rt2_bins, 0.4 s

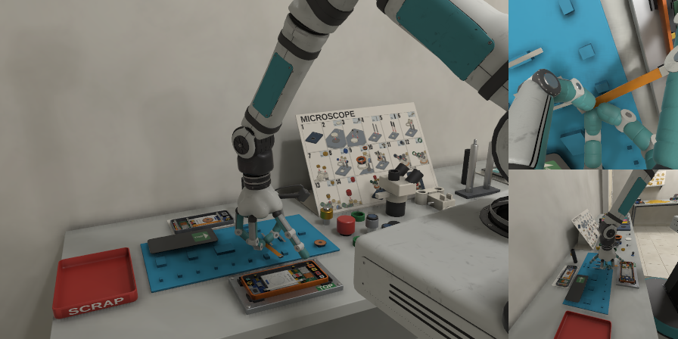R 580 117 36, 2 -8 -100, -8 99 -8, 5, tips 0 -11 133, 107 -35 135, 7 9 132, -6 8 133, -104 -34 137. Base. Camera -198 530 501, 85 -43 -31, -46 -88 -4

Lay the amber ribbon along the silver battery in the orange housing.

0 112 137 128 127 126 187 253 128 128 128 128 128 128 128 128 128 128 128 128 128 128 128 128 128 128
